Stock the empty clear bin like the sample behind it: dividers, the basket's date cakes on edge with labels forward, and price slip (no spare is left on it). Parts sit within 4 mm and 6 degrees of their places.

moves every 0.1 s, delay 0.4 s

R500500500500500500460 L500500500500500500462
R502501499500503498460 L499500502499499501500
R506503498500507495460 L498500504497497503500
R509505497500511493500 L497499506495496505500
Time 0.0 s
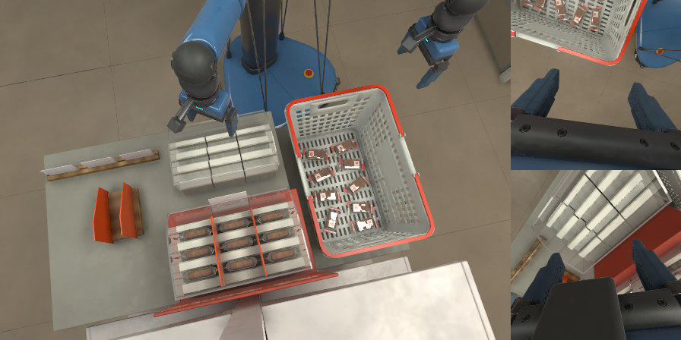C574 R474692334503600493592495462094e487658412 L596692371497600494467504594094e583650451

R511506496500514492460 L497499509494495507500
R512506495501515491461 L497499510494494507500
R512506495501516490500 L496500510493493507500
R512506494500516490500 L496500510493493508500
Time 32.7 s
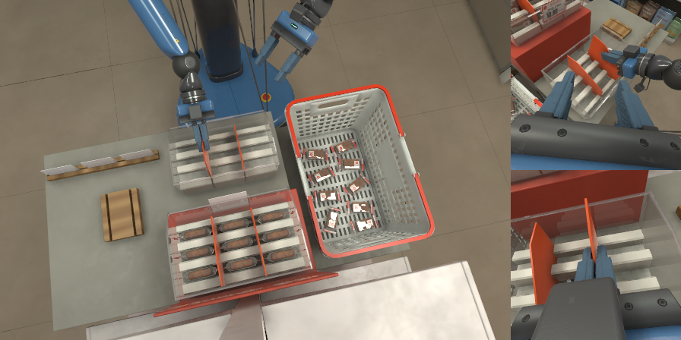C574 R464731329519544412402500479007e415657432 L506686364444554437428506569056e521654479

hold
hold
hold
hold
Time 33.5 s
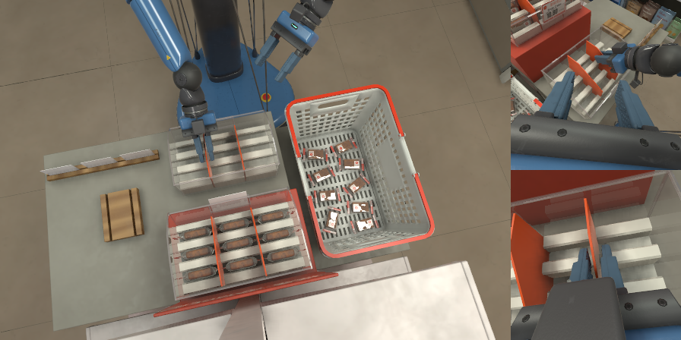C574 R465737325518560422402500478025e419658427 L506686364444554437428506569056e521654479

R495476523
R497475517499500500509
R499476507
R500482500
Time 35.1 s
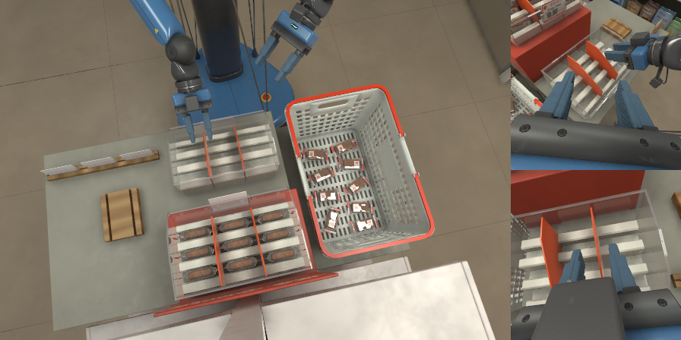C574 R463723334518559421402500478036e409655439 L506686364444554437428506569056e521654479

B497530460
B497536453
B497541447
B497545441
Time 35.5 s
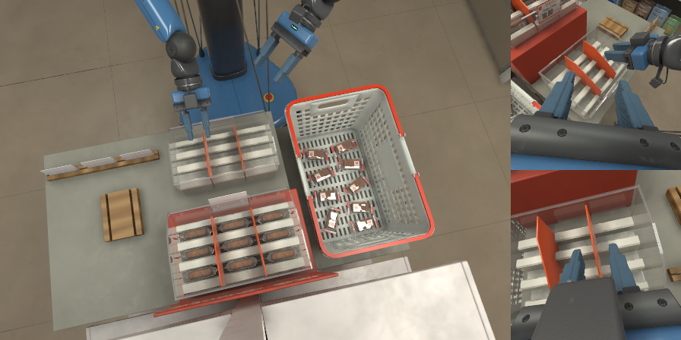C574 R461723337514559421401500483036e412655443 L506686364441554440432506573056e525654478

B497548436
B497550433
B497551431
B497552430
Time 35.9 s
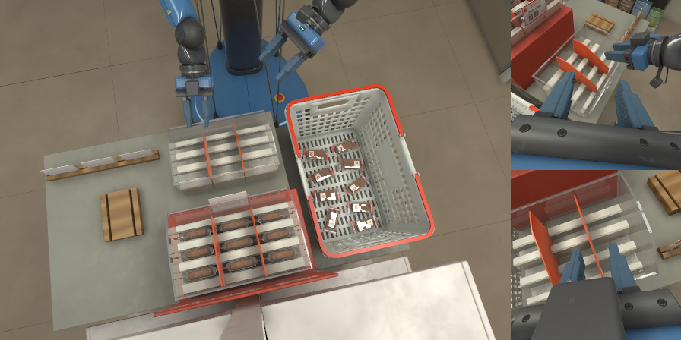C574 R459723347499559420400500501036e431655461 L508686366431554452446506584056e548654474

B496552430
B496550433
B497548436
B497545440
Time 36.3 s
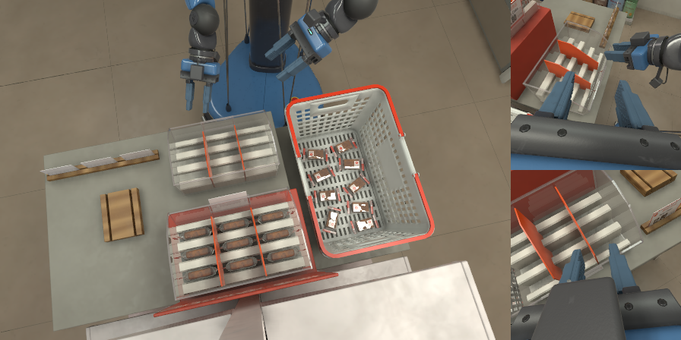C574 R459722359482559421402500522036e455655477 L510686368422554467465506593056e572654465

B497541445
B497536452
B497530459
B497524467
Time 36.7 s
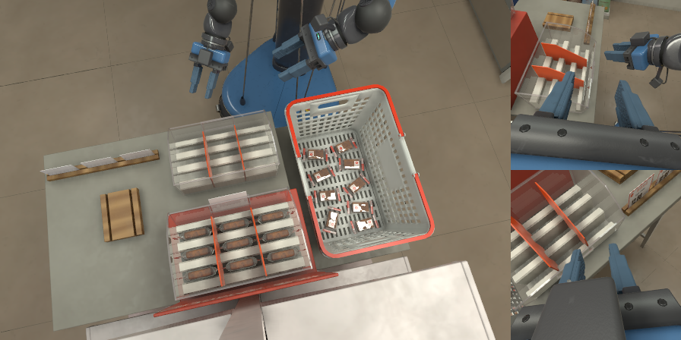C574 R460722369469559426408500539036e474655485 L513686368418554482482506598056e588654455

B498517476
B499511485
hold
hold
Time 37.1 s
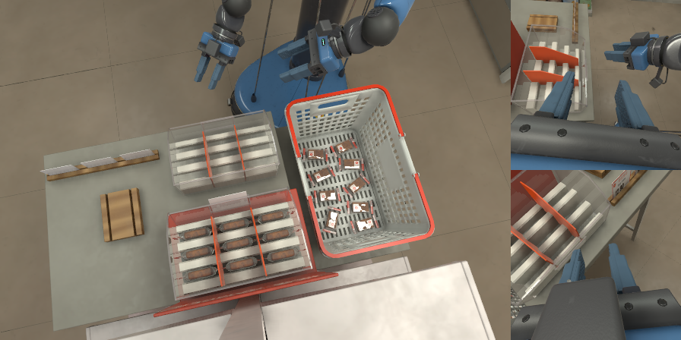C574 R463722377458559431414500552036e494655489 L514686368416554494496506600056e603654442

hold
hold
hold
hold
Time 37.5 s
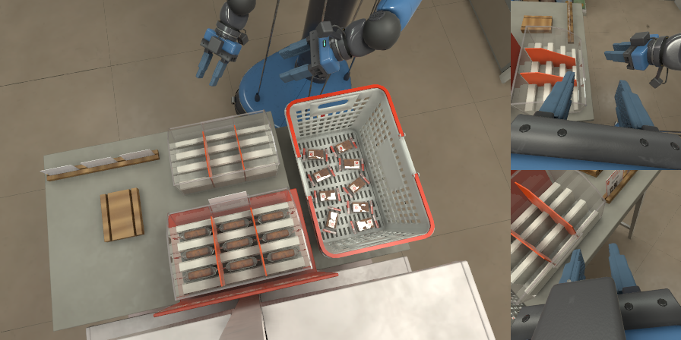C574 R463723379456559433416500555036e501655490 L515686368416554497500506600056e607654438

hold
R500503500e500503500 L500503500e500503500
R499509500e500508500 L499508500e500508500
R499514500e500515500 L499514500e500515500
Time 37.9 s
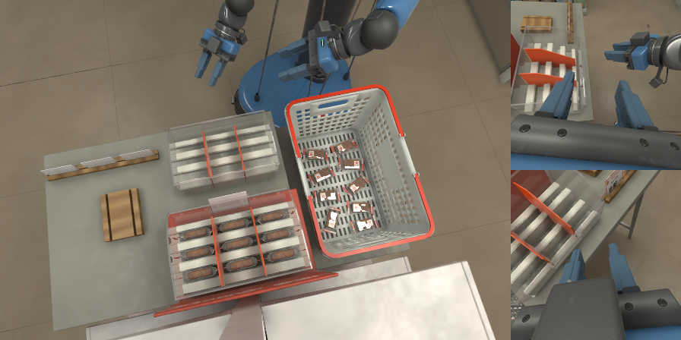C574 R463723379456559433416500555036e500655490 L514686369416554497500506600056e606654438

R500518500e500519500 L500519500e500519500
R501523500e500521499 L500523500e500520500
R501525500e500521498 L501524500e500520500
R500523500e500521499 L500523500e500520500
